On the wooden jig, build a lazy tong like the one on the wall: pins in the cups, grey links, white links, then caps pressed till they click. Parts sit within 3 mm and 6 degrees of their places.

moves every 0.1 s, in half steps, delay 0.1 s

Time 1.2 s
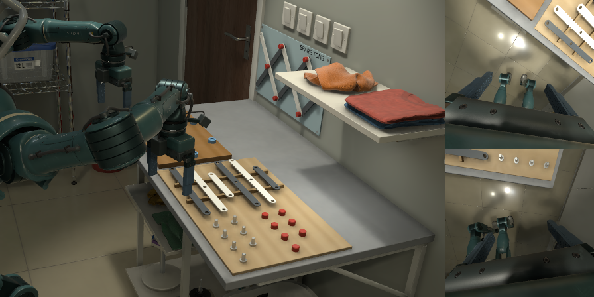C525 R480664547501600500571500430110e461606474 L431658643500600500572500430110e359613662

hold
B502501500
B507505501
B514510502
B522514502
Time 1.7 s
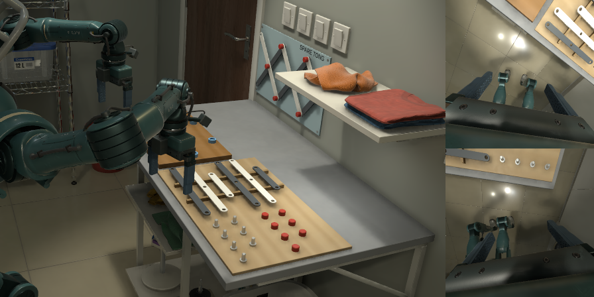C525 R481664549501600501571500430110e462606475 L431658645500600500572500430110e360613663

B528519503
B534523504
B539527505
B545530505
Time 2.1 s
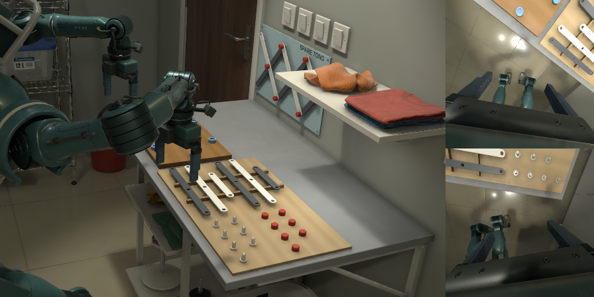C525 R483664566501600501572500430110e465606490 L433658662500600500572500431110e361613677

B548532505
B550534506
B552535506
B554536506
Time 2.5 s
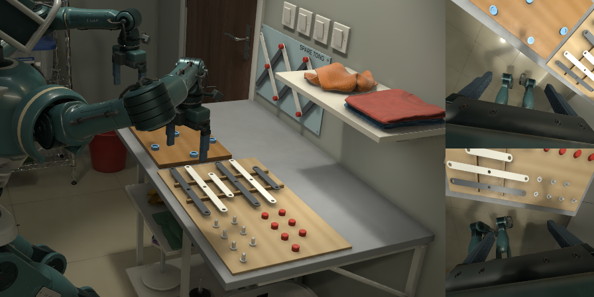C525 R488664595501600501573500432110e471606517 L436658689500600500574500432110e363613703

B555537507
B553536507
B552535506
B548533505
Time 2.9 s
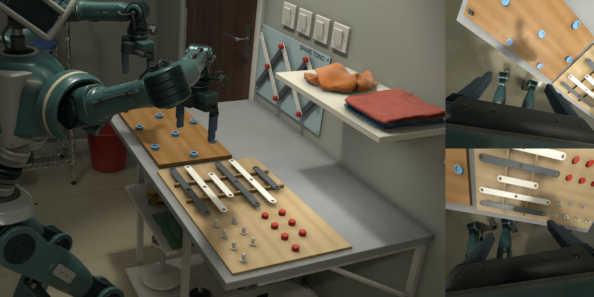C525 R492664626501600500574500433110e477606549 L438658720500600500575500434110e366613731

B546531505
B542528505
B536524504
B531521504
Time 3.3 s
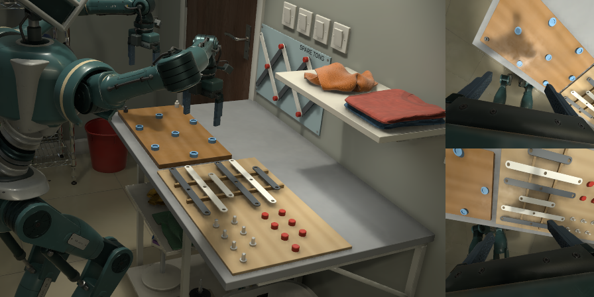C525 R495664652501600500575500434110e481606575 L440658744500600499576500435110e367613756

B524517503
B518512502
B511507501
hold
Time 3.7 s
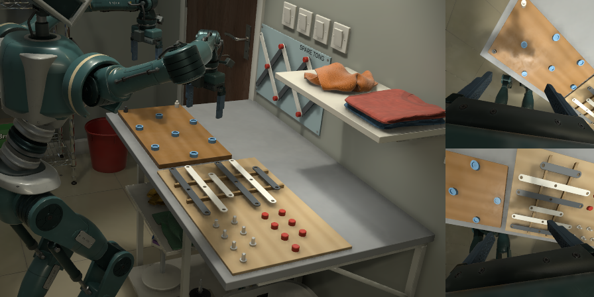C525 R497664665501600500576500435110e483606590 L441658757500600499577500436110e368613770

hold
hold
hold
hold
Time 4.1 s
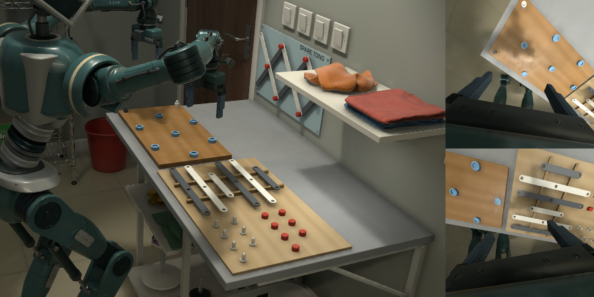C525 R497664665501600501576500435110e483606591 L441658757500600500577500436110e368613771

hold
hold
R512510484500500500460 L493500502
R527518467500504500460 L484500504500498500500
R528522460500516500460 L471500507500494500500
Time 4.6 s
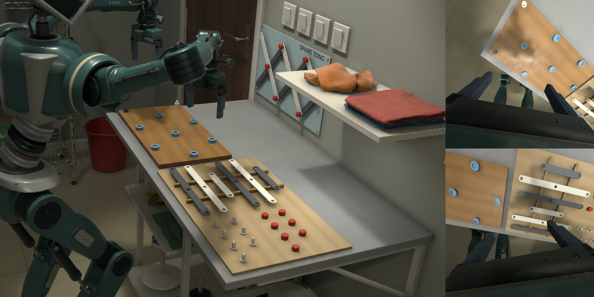C525 R498665664501600500576500435105e484608590 L440658757500600500577500436110e367613771

R524522461500530500460 L458500510500494500500
R520522462500536500460 L445500515500492500500
R518522461498534500460 L438500518500490500500
R516522461498534500460 L427500519500490500500
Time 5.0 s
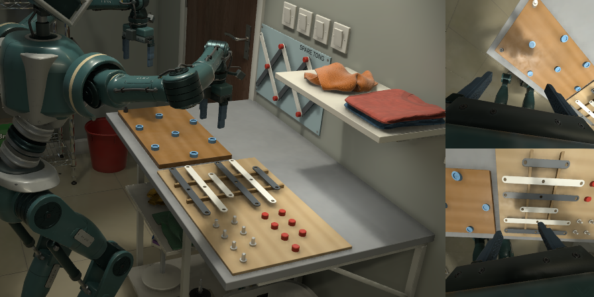C525 R503670655500600501562501421069e483621582 L431658760500600500580500440110e358613774

R514522460498534500465 L418498523500488500500
R512522458500534500500 L412498524500486502500
R511524455500536500500 L407500525500486502500e410504505
R511522455500536500500 L405502526500486502500
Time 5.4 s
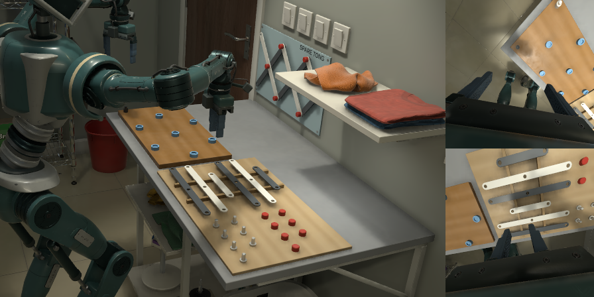C525 R507675646500600500540500408033e477617577 L414658764500600500585500447110e341615778

R509522457500534500500 L405500526500486500500
R508522459500534500500 L407500527500486500500
R507522456498536500500 L405498526500484502500
R507522456498536500500 L409498525500486502500
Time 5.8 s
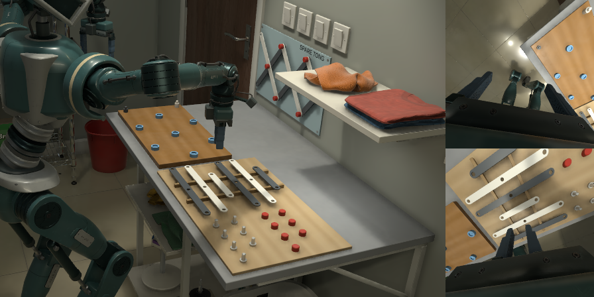C525 R509680636500600501513501401025e470610573 L392658770501600500590499457110e319619777

R506522458500534500500 L414500524500488500500
R504522458500534500500 L419502521500488502500
R505522456500534500500 L425500521500488502500
R505524456500534500500 L436500519500490500500
